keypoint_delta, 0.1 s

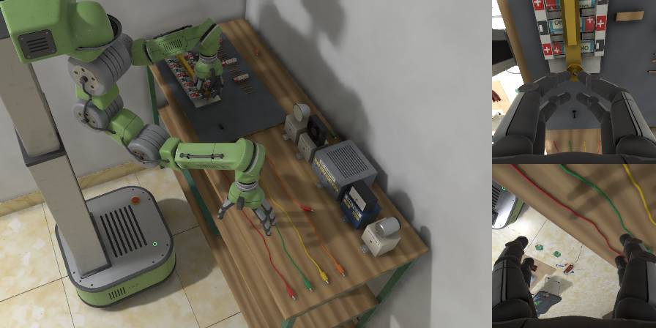R 71 1114 681, 6 99 -10, 92 -9 -38, 126, tips 18 -74 147, 18 74 147, -18 74 147, -18 -74 147. L -65 1128 1213, 0 100 0, 92 0 39, 7, tips 19 11 147, 18 -12 147, -18 -12 146, -18 11 147. Base. Camera 1206, 5 78 62, 100 -6 0

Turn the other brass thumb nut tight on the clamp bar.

R500500500500500500500501500 L507500506488501508512501492t500500500i500500500m500500501r500500500 B500500500
